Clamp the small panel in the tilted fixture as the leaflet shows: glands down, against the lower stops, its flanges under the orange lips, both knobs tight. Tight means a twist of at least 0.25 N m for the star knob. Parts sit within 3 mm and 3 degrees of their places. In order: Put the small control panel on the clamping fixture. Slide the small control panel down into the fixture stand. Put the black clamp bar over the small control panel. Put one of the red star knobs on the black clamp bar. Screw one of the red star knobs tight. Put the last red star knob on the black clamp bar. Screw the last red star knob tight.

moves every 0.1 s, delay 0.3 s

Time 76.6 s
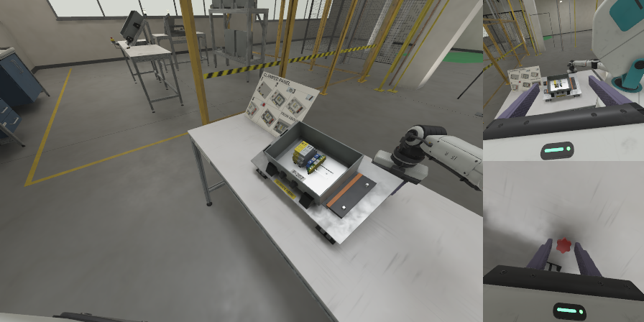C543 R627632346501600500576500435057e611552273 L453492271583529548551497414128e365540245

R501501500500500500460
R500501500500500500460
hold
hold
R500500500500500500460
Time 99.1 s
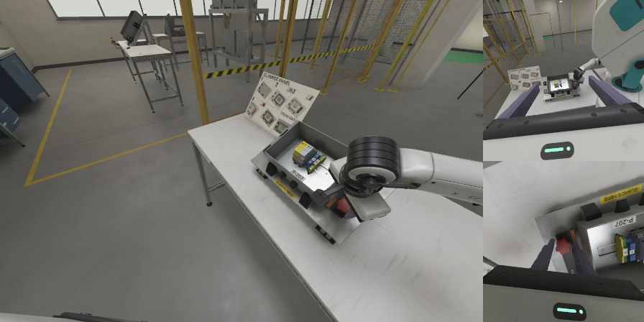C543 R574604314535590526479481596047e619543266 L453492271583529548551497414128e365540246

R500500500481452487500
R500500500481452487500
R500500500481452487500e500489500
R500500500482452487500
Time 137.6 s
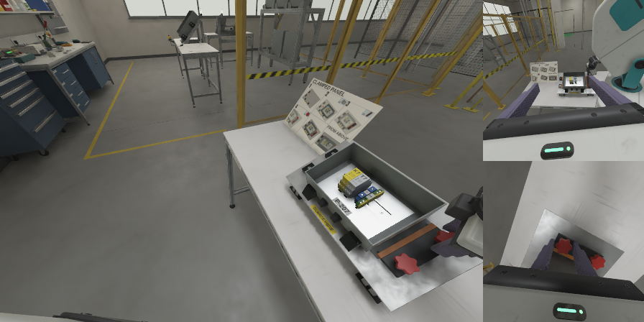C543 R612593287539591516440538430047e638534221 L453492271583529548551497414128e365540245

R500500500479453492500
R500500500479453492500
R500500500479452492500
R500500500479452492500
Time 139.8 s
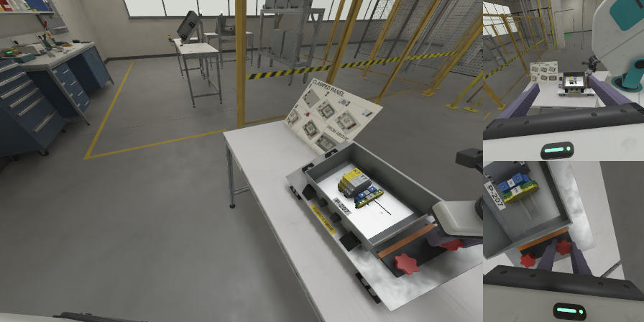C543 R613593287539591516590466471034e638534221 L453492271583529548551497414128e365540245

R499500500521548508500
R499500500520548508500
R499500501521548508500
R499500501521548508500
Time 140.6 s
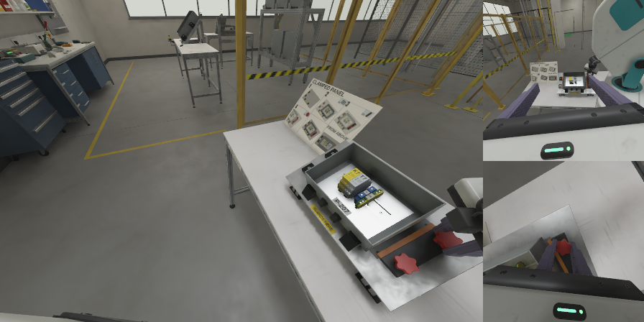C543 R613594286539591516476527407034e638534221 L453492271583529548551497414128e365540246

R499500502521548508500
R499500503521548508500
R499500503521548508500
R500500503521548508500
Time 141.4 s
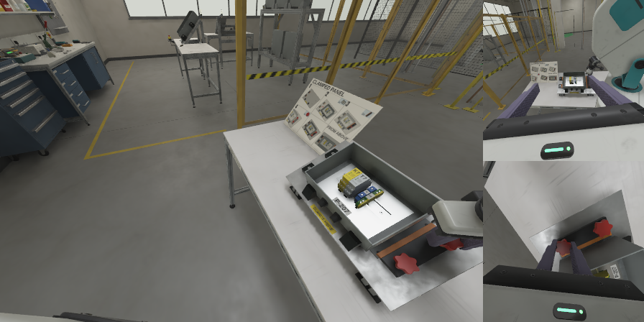C543 R613594286539591516412532535034e638535221 L453492271583529548551497414128e365540245

R501499502521549508500
R501499502521548508500
R501499502521548508500
R501499502520545508513
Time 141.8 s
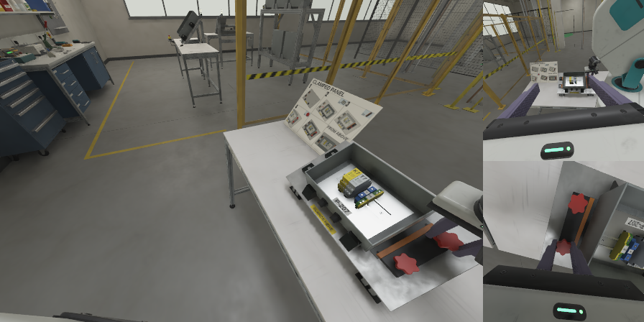C543 R612594286539591516459502591034e638534222 L453492271583529548551497414128e365540246

R501499501512528505500
R501499501504510502500
hold
R500500500499497499500
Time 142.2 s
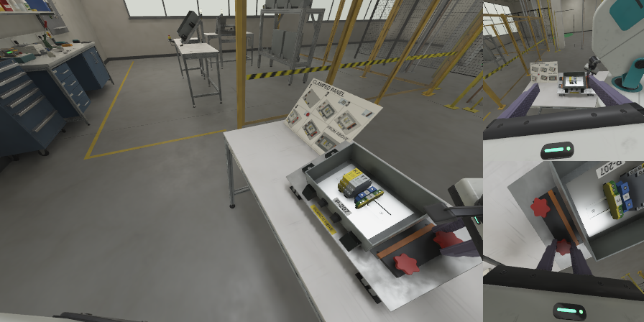C543 R612594286539591516525473593034e638535221 L453492271583529548551497414128e365540245

R500500500491480496500
R500500500483461494500e499497499
R500500500480453493500
R500500500480452492500
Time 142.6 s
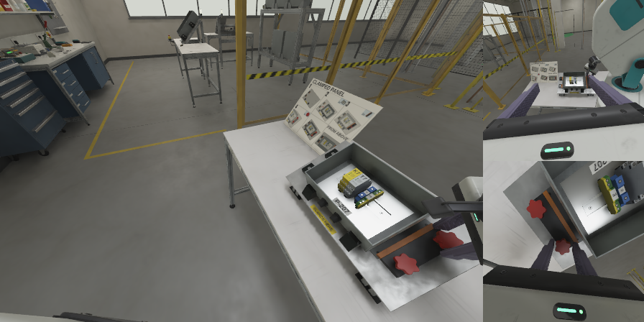C543 R613594287539591516523474594047e638535222 L453492271583529548551497414128e365540245

R500501500479452492500
R500500500479452492500
R500500500479452492500
R500500500480452492500
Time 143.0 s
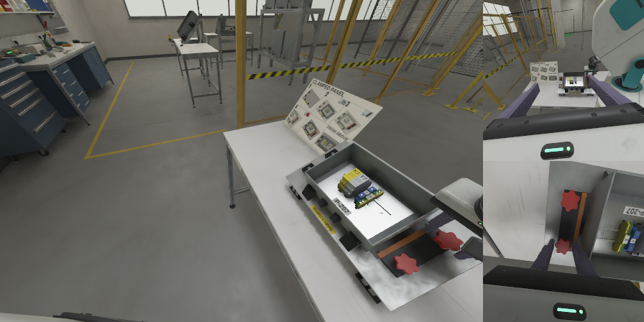C543 R613594287539591516454504589047e638535221 L453492271583529548551497414128e365540246

R500500500480452492500e499497498
R500500500479452492500
R500499500479452492500
R500500500479452492500
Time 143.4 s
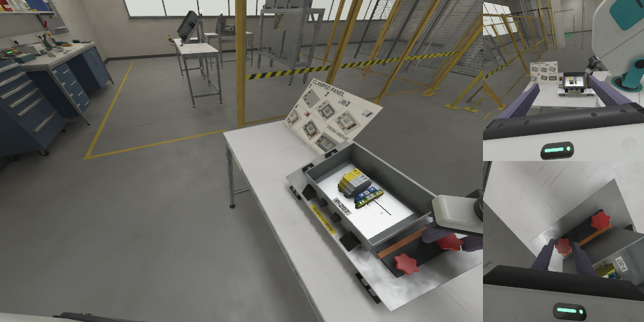C543 R613594287539591516411533531047e638535222 L453492271583529548551497414128e365540245

R500500500479452492500
R500500500479452492500
R500500500479452492500
R500500500479452493500
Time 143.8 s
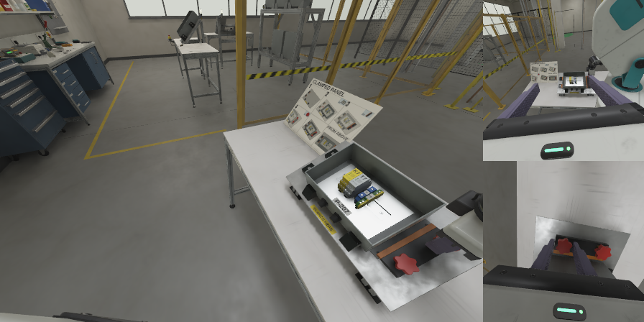C543 R613594287539591516422542453047e638534221 L453492271583529548551497414128e365540245

R500500500479452493500
R500500500480452492500e499496498
R500500500480452492500
R500500500479453492500
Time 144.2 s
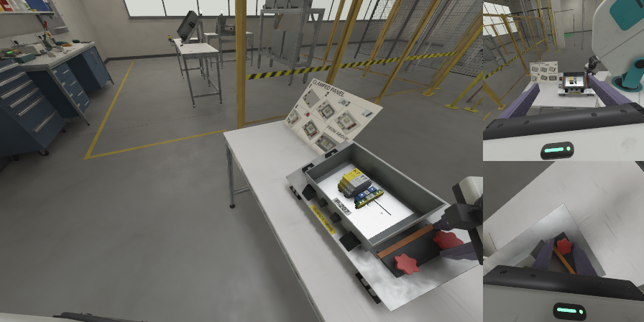C543 R613594287539591516481524405047e638534221 L453492271583529548551497414128e365540245

R500501499479453492500
R500500500479452492500
R500500500479452492500
R500500500479452492500
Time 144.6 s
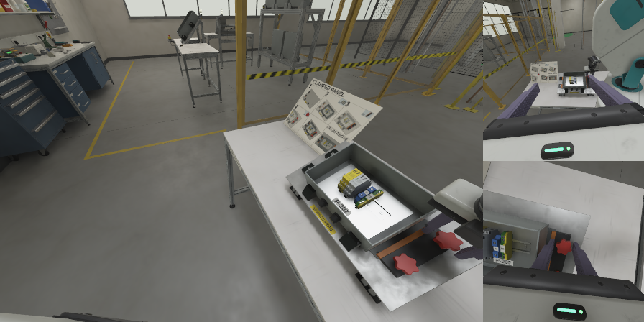C543 R612594287539591516551493414047e638533221 L453492271583529548551497414128e365540246

R500500500480452492500
R500500500481455492460
R500500500488472495460
R500500500495489498460
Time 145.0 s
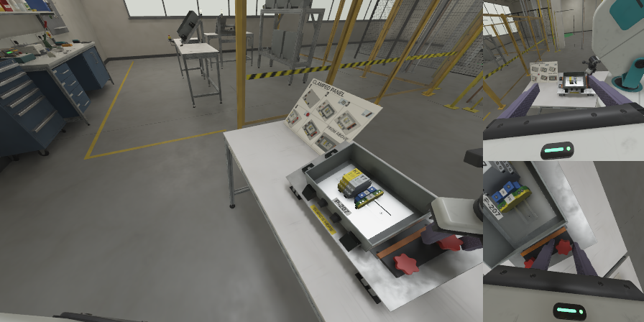C543 R612594287539591515591465477047e638534222 L453492271583529548551497414128e365540246

R500500500499498500460
R500500500500500500490
R500500500500500500490
R500500500500500500490
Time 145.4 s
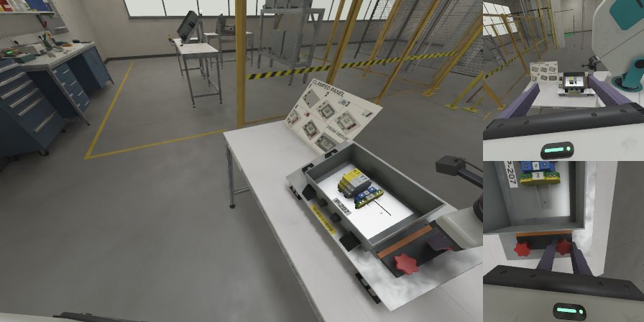C543 R613594287539591516590459515034e638534221 L453492271583529548551497414128e365540246

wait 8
R500500500509521504500
R500500500518541507500e499498499
R500500500521547508500
R500500500521548508500
R500500500521548508500
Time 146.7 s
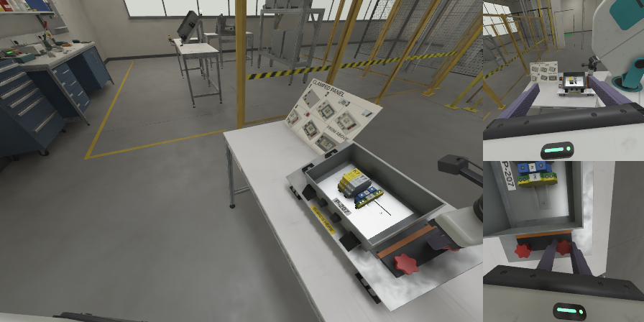C543 R613594287539591516592460501033e638534221 L453492271583529548551497414128e365540246

R499500500521548508500
R499500500521548508500
R499500501521548508500
R499500501521548508500
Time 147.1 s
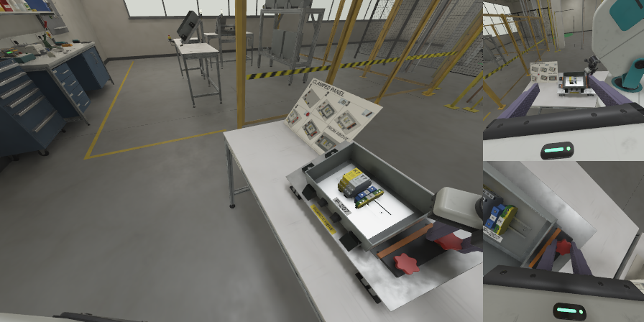C543 R613594287539591516569483430033e638534221 L453492271583529548551497414128e365540245

R499500501521548508500e499497501
R499500501521548508500
R499500502521548508500
R499500502521548508500
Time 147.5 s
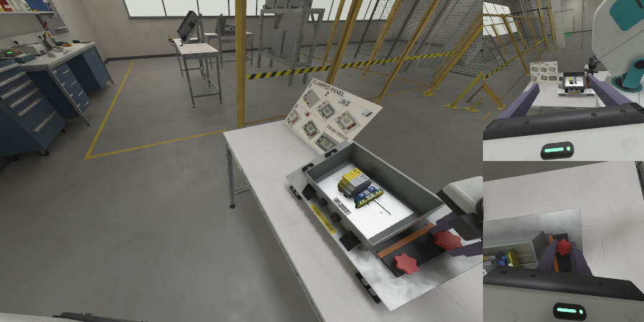C543 R613594286539591516504516401033e638534221 L453492271583529548551497414128e365540245

R499500502521548508500
R499500502521548508500
R499500503521548508500
R499500503521548509500
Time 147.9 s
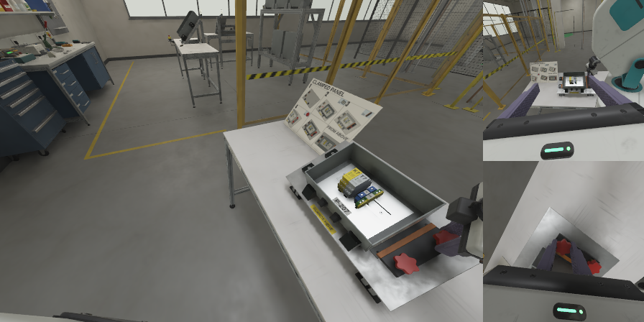C543 R613594286539591516436539433033e638534221 L453492271583529548551497414128e365540246

R500500503521548509500e499497500
R500500503521548508500
R500499503521549508500
R500499503521549508500
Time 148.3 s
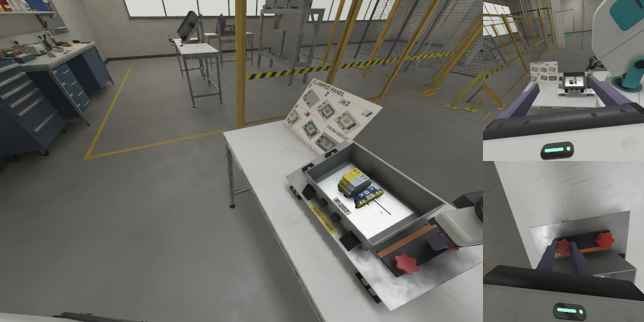C543 R613594286539591516408539506033e638535221 L453492271583529548551497414128e365540246

R501499503521548508500
R501499502521548508500
R501499502521548508500
R501499502521548508500
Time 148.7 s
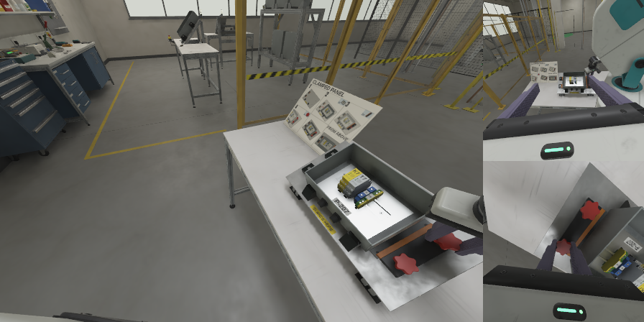C543 R612594286539591516436514576033e638535222 L453492271583529548551497414128e365540246

R501499502520545508513
R501499501512529505500
R501499501
hold
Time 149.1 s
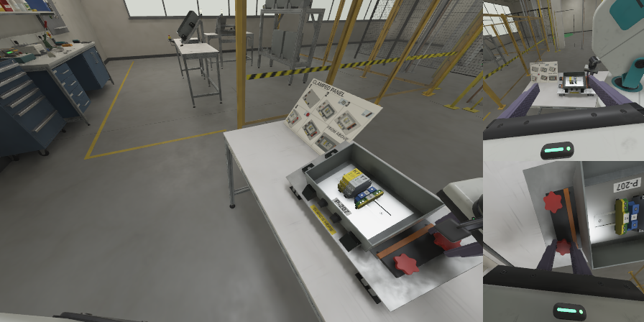C543 R612594286539591516503482598033e638535221 L453492271583529548551497414128e365540246

R500500500499496500500
R500500500492480497500
R500500500484462493500e499497500
R500500501480453492500
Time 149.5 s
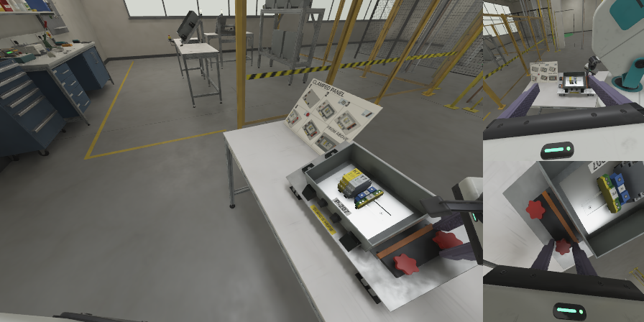C543 R613594287539591515529472592046e638535222 L453492271583529548551497414128e365540246

R500500501479452492500
R500500499479452492500
R500500500479452492500
R500500500479452492500
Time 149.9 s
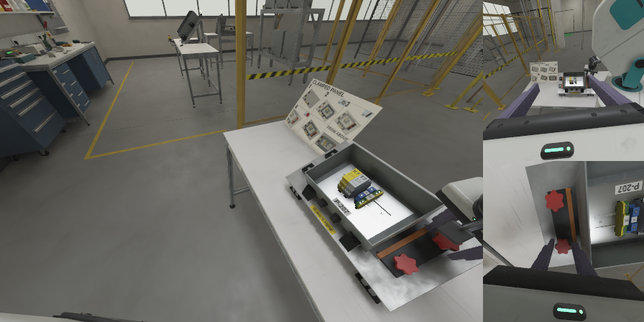C543 R613594287539591516481491598046e638535221 L453493271583529548551497414128e365540246

R500500500479452492500
R500500500480452492500
R500500500480452493500e500497498 Le499500500
R500500500479452492500
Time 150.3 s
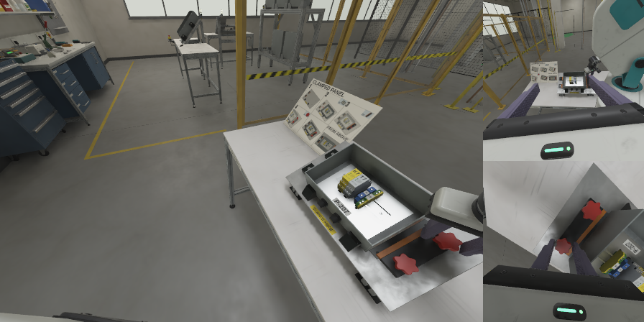C543 R613594287539591515422524557046e638535222 L453493271583529548551497414128e365540246

R500500500479452492500
R500501500479452492500
R500500500479452492500
R500500500479452492500
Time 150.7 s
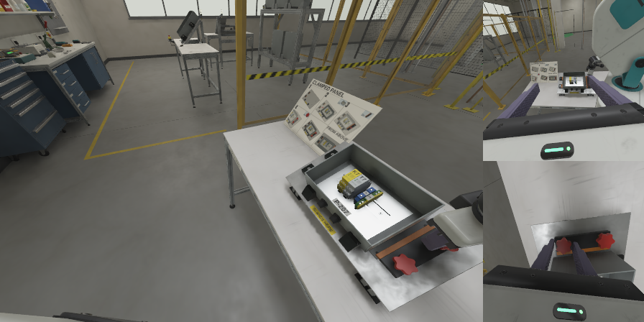C543 R613595287539591516411542482046e638535222 L453493271583529548551497414128e365541246

R500500500479452492500
R500500500480452492500
R500500500479452493500
R500500500479452492500e499497499
